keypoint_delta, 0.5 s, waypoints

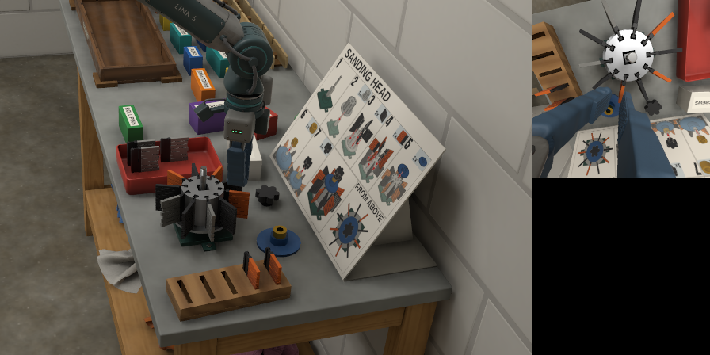R 21 860 1295, 1 100 0, 16 0 99, 17. Camera 993, 5 55 83, 100 -8 0

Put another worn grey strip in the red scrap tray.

R470490450473500519527500481
